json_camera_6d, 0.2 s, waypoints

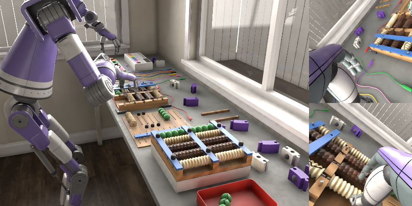R -118 -50 1518, 17 88 43, 93 -29 22, 21, tips 15 22 124, 15 72 126, 6 43 74, -10 40 66. L -264 -302 1778, 1 92 39, -98 -7 19, 61, tips 15 -9 124, 21 -85 125, 4 -85 125, -12 -85 122. Base. Camera 611, -1 -92 -39
{"right": {"position": [-0.118, -0.050, 1.518], "rotation": [-0.320, -0.366, 0.874, 0.932, -0.288, 0.221], "gripper": 0.021, "thumb": [0.015, 0.022, 0.124], "index": [0.015, 0.072, 0.126], "middle": [0.006, 0.043, 0.074], "ring": [-0.010, 0.040, 0.066]}, "left": {"position": [-0.264, -0.302, 1.778], "rotation": [-0.198, 0.386, -0.901, -0.980, -0.069, 0.186], "gripper": 0.061, "thumb": [0.015, -0.009, 0.124], "index": [0.021, -0.085, 0.125], "middle": [0.004, -0.085, 0.125], "ring": [-0.012, -0.085, 0.122]}, "base": [0.000, 0.000, 0.000]}

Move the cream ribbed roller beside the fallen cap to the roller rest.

{"right": {"position": [-0.118, -0.049, 1.518], "rotation": [-0.321, -0.368, 0.873, 0.932, -0.288, 0.221], "gripper": 0.021, "thumb": [0.015, 0.022, 0.124], "index": [0.015, 0.072, 0.126], "middle": [0.006, 0.043, 0.074], "ring": [-0.010, 0.040, 0.066]}, "left": {"position": [-0.264, -0.302, 1.778], "rotation": [-0.198, 0.386, -0.901, -0.980, -0.069, 0.186], "gripper": 0.061, "thumb": [0.015, -0.009, 0.124], "index": [0.021, -0.085, 0.125], "middle": [0.004, -0.085, 0.125], "ring": [-0.012, -0.084, 0.122]}, "base": [0.000, 0.000, 0.000]}
